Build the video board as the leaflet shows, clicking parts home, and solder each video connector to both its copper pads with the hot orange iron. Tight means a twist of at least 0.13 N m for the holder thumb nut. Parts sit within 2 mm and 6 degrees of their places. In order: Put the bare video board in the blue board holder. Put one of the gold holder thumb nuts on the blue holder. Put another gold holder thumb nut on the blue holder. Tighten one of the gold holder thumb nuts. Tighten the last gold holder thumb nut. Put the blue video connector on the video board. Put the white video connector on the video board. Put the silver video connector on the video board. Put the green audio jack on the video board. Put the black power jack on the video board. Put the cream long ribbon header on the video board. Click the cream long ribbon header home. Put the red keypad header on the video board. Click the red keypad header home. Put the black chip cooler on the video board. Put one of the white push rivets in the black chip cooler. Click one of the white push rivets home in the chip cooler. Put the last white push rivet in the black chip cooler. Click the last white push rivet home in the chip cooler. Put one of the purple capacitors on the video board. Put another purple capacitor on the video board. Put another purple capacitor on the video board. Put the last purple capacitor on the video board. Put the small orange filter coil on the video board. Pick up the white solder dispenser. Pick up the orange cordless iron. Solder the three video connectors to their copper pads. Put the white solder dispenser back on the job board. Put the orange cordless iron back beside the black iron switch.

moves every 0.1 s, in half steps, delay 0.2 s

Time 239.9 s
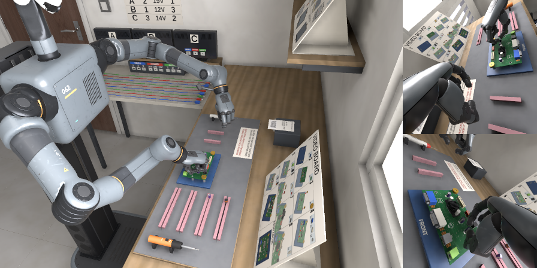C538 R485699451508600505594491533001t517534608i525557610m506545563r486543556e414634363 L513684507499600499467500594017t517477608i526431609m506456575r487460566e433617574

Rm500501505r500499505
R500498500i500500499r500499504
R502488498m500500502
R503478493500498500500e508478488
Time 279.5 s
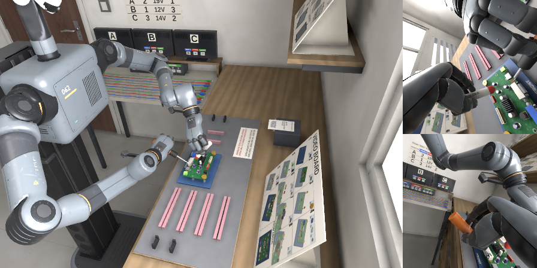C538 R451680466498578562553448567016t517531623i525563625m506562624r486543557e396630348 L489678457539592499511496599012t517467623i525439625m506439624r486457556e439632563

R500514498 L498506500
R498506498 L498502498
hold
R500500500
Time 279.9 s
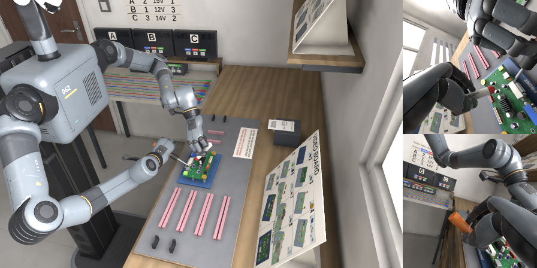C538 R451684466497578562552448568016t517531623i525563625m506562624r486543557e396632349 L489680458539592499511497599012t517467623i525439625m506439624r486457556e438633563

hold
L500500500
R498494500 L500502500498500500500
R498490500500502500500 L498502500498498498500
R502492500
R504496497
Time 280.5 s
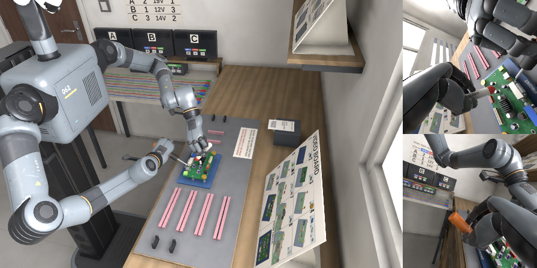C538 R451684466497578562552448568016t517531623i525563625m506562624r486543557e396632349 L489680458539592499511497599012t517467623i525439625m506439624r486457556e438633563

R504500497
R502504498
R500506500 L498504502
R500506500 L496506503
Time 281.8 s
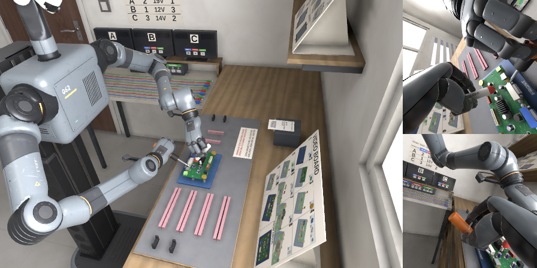C538 R451684466498578562553448567016t517531623i525563625m506562624r486543557e395632349 L488682458540592498510498599012t517467623i525439625m506439624r486457556e436634563

R498490498 L503494495
R502494489 L499498492
R505498485 L494500489
R504506487
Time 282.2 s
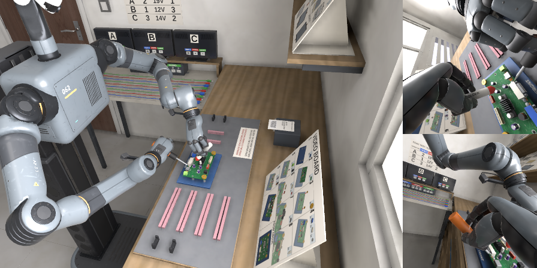C538 R450683466498578562553448567016t517531623i525563625m506562624r486543557e395632348 L489680457540592498510498599012t517467623i525439625m506439624r486457556e438634563

R501512496 L497502496
R498510500
hold
hold
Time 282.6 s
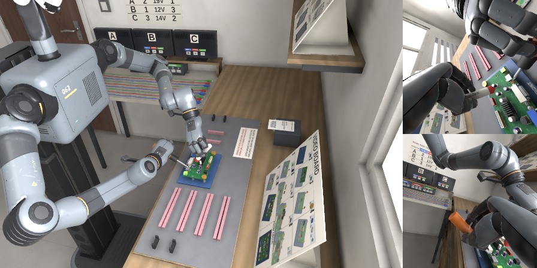C538 R451683463498578562553448567016t517531623i525563625m506562624r486543557e394631348 L489680456540592498510498599012t517467623i525439625m506439624r486457556e438635561

hold
L496502501500502502500
L494506501
Rt501520493m500492497 L494508501502502502500
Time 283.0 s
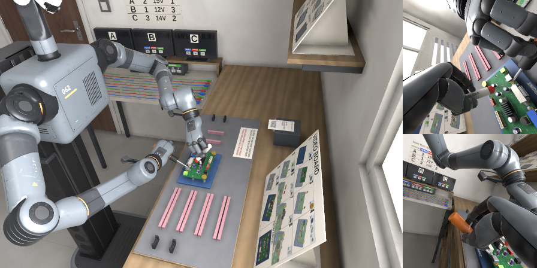C538 R451684464498578562553448567016t517531623i525563625m506562624r486543557e394631348 L489680456540592498510498599012t517467623i525439625m506439624r486457556e438635561

L494508501
L496504501500500500500
hold
L500498500
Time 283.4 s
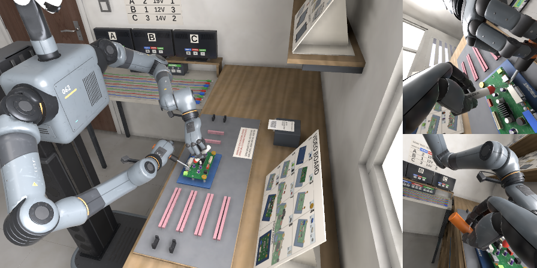C538 R451684464498578562553448567016t516531623i525563625m506562624r486543557e394631348 L487682456539592499511497599012t517467623i525439625m506439624r486457556e438635561

hold
Lt502483495m500511495
hold
hold
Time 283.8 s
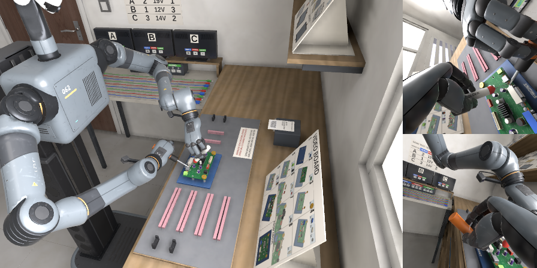C538 R451684464498578562553448567016t516531623i525563625m506562624r486543557e394631348 L487682456539592498511497599012t517467623i525439625m506439624r486457556e438635562

R494496503 L504494497
R491492504 L508486497
R492484501 L508482499
R496478501t503520493 L506480499
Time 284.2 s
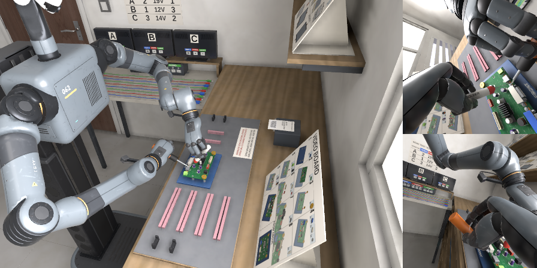C538 R450684464498578562553448567016t516531623i525563625m506562624r486543557e394631348 L488681456539592498511497599012t517468623i525440625m506440624r486457556e438635561

R500474500 L502482498
R501476496 L499486494
R499482486 L496492487
R498492478 L492496479
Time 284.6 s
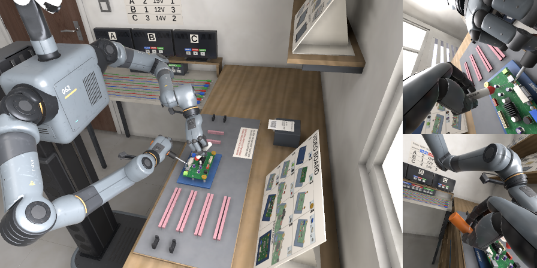C538 R450679464498578562553448567016t516531623i525563625m506562624r486543557e394629346 L489677455539592498511497599012t517468623i525440625m506440624r486457556e440633561

R498500476 L492498477
R498504478 L492500479
R499512486 L494506487
R499518494 L497512494
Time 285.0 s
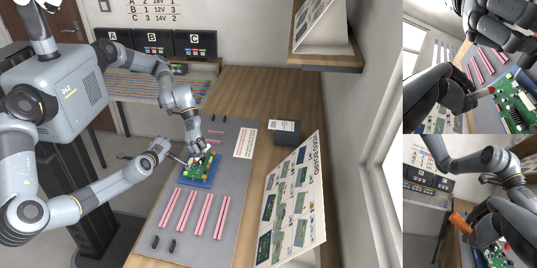C538 R449678460498578562553448567016t516531623i525563625m506562624r486543557e392625344 L487676451539592498511497599012t517468623i525440625m506440624r486457556e441635558

R498520500 L498514500
R500520500 L500512500
R500516500 L500508500
R500514500 L500506500
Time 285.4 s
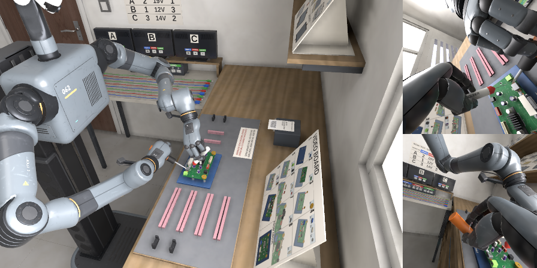C538 R449681458498578562553448567016t516531623i525563625m506562624r486543557e391626344 L487678450539592498511497599012t517468623i525440625m506440624r486457556e441637557

R500508500
hold
Lt502481493
hold
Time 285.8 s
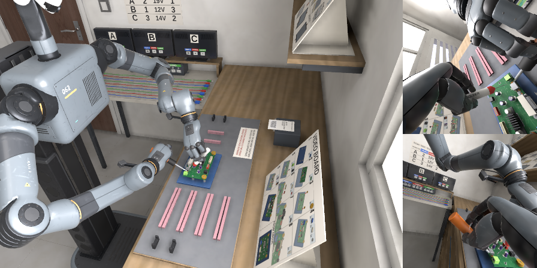C538 R449684458498578562553448567016t516531623i525563625m506562624r486543557e391628345 L487680450539592498511497599012t517468623i525440625m506440624r486457556e441637557

hold
R498494500 L498500498502502500500
R496490501 L498502498504502501500
R498492498
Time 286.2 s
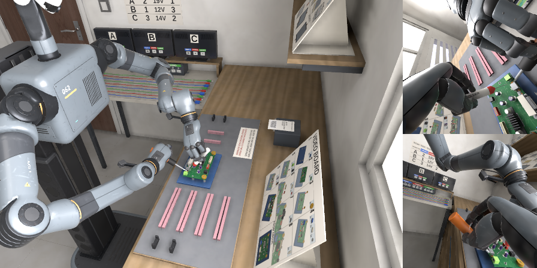C538 R449684458498578562553448567016t516531623i525563625m506562624r486543557e391628345 L487680450539592498511497599012t517468623i525440625m506440624r486457556e441637557

hold
R502502498t504520494m500491496
R500506498
R500506500 L496502501
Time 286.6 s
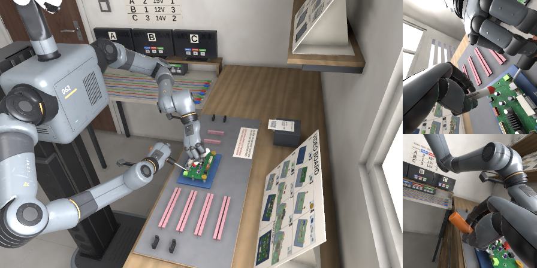C538 R449683458498578562553448567016t516531623i525563625m506562624r486543557e391627344 L487680450538592500512495599012t517468623i525440625m506440624r486457556e442637556

R500506500 L494506501
L494508503
L494506503
L496504501
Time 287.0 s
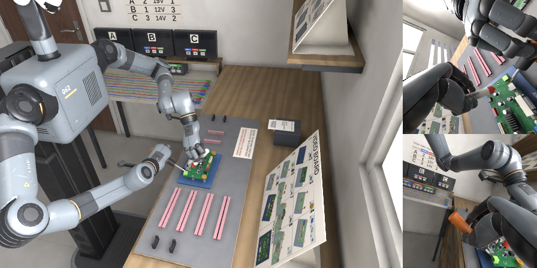C538 R449684458498578562553448567016t517530624i525563625m506562624r486543557e391628345 L486681450539592500512495599012t517468623i525440625m506440624r486457556e441637556

hold
hold
hold
R498496500 L504494499
R496492503 L508488499
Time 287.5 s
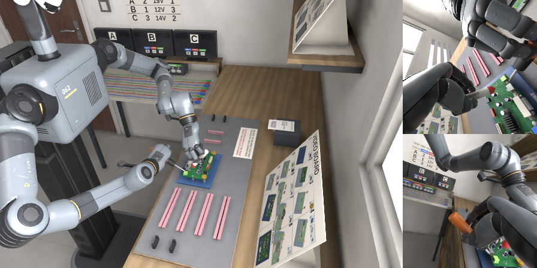C538 R449684458498578562553448567016t517530624i525563625m506562624r486543557e391628345 L485682450538592500512495599012t517468623i525440625m506440624r486457556e441638557

R499494504t502520493m500493497 L506490499
R503498506 L504494499
R505504503
R502506502
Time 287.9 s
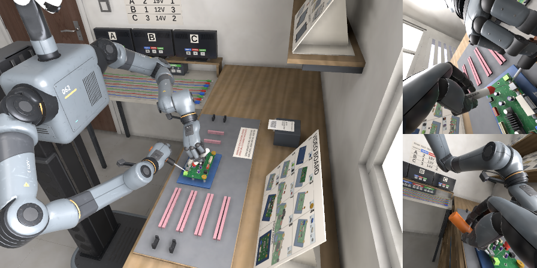C538 R449683459498578562553448567016t517530624i525563625m506562624r486543557e391628345 L486680450538592500512495599012t517468623i525440625m506440624r486457556e442637556

R500504500
hold
hold
L496504501
L494508501
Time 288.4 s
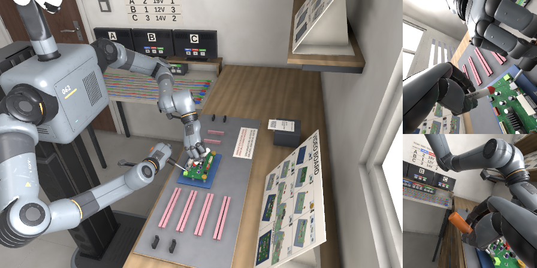C538 R449684459498578562553448567016t517530624i525563625m506562624r486543557e391629345 L487680450538592500512495599012t517468623i525440625m506440624r486457556e442637556

L492508501
L494506501
L496504503
hold
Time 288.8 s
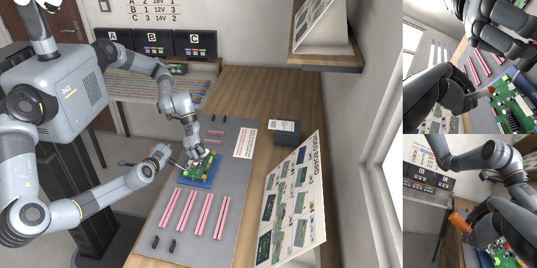C538 R449684459498578562553448567016t517530624i525563625m506562624r486543557e391628345 L486681450539592500512495599012t517468623i525440625m506440624r486457556e441637556

L500500500
hold
Rt501520493
hold
R498500500 L500498500
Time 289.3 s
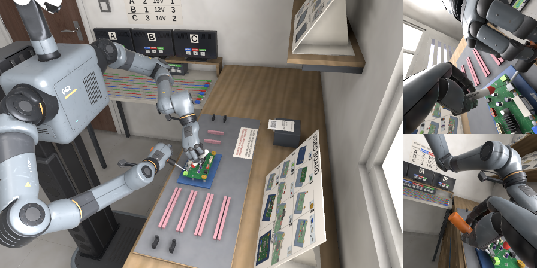C538 R449684459498578562553448567016t517530624i525563625m506562624r486543557e391628345 L485682450538592500512495599012t517468623i525440625m506440624r486457556e441637557

R494498503 L504492499
R492492503 L508484499
R494482501 L508474499
R498470498 L502466502
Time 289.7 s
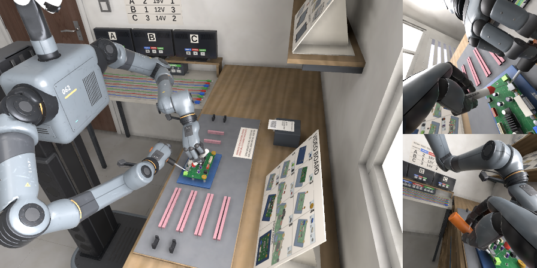C538 R449684459498578562553448567016t517531624i525563625m506562624r486543557e391629345 L486681450538592500512495599012t517468623i525440625m506440624r486457556e441637557

R496460491 L504460511
R494460477 L510460531
R487468448 L519470562
R484480420498498498500 L529480584498496500500
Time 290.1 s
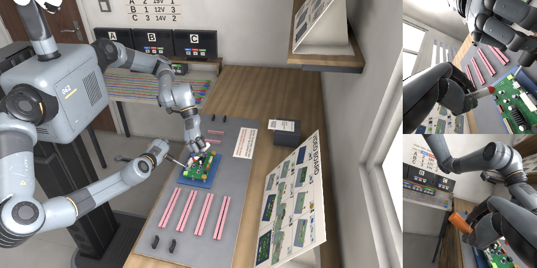C538 R448677458498578562553448567016t516531623i525563625m506562624r486543557e390625343 L487673452539592500512495599012t517468623i525440625m506440624r486457556e443634557

R494494408487494494500e465428474 L536490585494474503500e457472552
R505504406474492488500e480424481 L538498576489452506500
R513512400469490485500e490422488 L543502580487440506500
R517512400469490483500e486432492 L548502587485436507500
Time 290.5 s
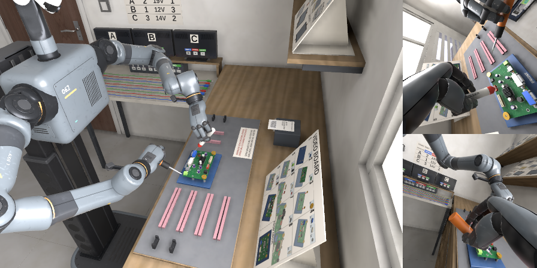C538 R446674443499581559550450570016t516531623i525563625m506562624r486543557e383612337 L493669466538593501504497600012t517468623i525440625m506440624r486457556e437626568

R517514400467490484500 L549502593485436507500
R515514400467492484500 L547502593487436506500
R517514400467492484500 L549502593487436504500
R517516400467490486500 L549502591487436504500
